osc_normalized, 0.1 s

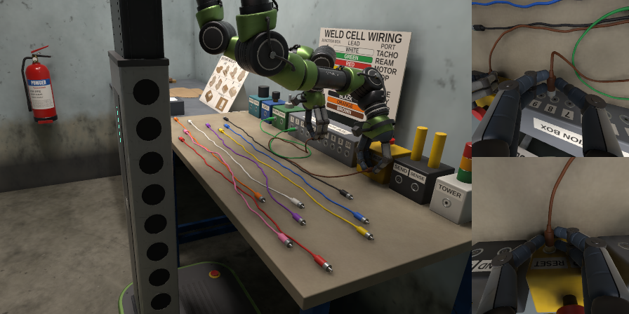R 472 -292 48, 0 0 -100, -5 100 0, 14, tips 0 -17 144, 12 14 146, -12 13 146. L 420 -93 88, -1 -34 -94, 3 94 -34, 7, tips 0 14 145, 12 -10 146, -12 -10 146. Base. Camera -262 -988 436, 38 85 -37, 92 -40 2

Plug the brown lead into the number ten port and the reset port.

[-0.006, 0.001, 0.017, 0.000, 0.000, 0.000, 0.78, 0.000, 0.000, 0.000, 0.000, 0.000, 0.000, 0.000, 0.000, 0.000, 0.002, -0.006, 0.000, 0.000, 0.000, 0.000, 1.00, 0.000, 0.000, 0.000, 0.000, 0.000, 0.000, 0.000, 0.000, 0.000, 0.000, 0.000, 0.000]
